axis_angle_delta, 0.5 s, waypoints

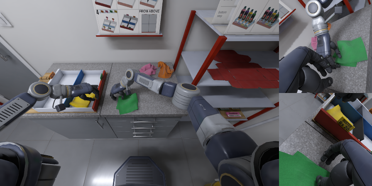R 532 151 30, 0 0 -100, -3 100 0, 33, tips 15 23 125, 23 71 126, 7 71 126, -10 40 66, -21 39 60. L 453 262 142, 16 -21 -97, -59 76 -26, 7, tips 15 -36 124, 24 -57 125, 6 -58 125, -10 -40 67, -21 -39 59. Base. Head 0 52. Camera 109 2 634, 61 0 -79, 0 -100 0

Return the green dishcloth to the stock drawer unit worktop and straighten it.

right position: 0.1 -0.1 -1.1; rotation: 0.90 -0.32 -0.29 0.8; thumb: 0.0 0.0 0.0; index: 0.0 0.0 0.0; middle: 0.0 0.0 0.0; ring: 0.0 -0.1 0.0; little: 0.0 0.1 -0.1
left position: 0.0 -0.1 0.0; rotation: 0.52 -0.20 -0.83 0.8; gripper: 0.7; thumb: 0.0 0.0 0.0; index: 0.0 0.0 0.1; middle: 0.0 0.0 -0.1; ring: 0.0 0.0 0.0; little: 0.0 0.0 0.0
base: 0.0 0.0 0.0
